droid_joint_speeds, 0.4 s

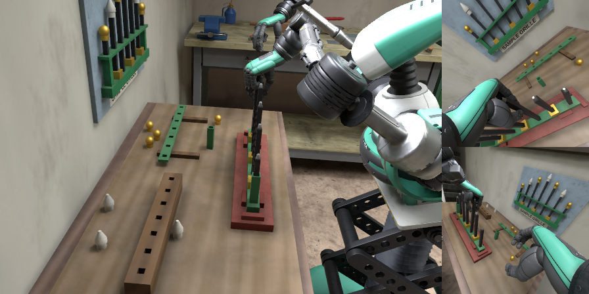R joints 102 100 -53 99 135 -82 -16, 426 -395 278, 2 42 -91, 84 49 24, 43, tips 15 18 124, 24 75 126, 6 76 125, -10 41 66, -21 39 60. L joints 138 12 -86 102 85 -97 90, 460 -77 227, 0 3 -100, -100 -4 0, 2, tips 16 -33 124, 16 -56 126, 7 -45 63, -10 -43 56, -22 -42 51. Torso joints 129. Base. Camera 497 935 615, 5 -88 -48, -100 -8 5

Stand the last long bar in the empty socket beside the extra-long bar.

[-0.01, -0.04, -0.01, 0.02, -0.02, 0.03, -0.01, 0.61, 0.000, 0.010, 0.000, 0.000, -0.013, -0.002, 0.000, -0.014, 0.000, 0.000, 0.000, 0.000, 0.000, 0.000, 0.000, -0.02, 0.03, 0.00, 0.05, -0.02, 0.02, 0.03, 1.00, 0.000, 0.000, 0.000, 0.000, 0.000, 0.000, 0.000, 0.000, 0.000, 0.000, 0.000, 0.000, 0.000, 0.000, 0.000, 0.000, 0.000, 0.000, 0.000]
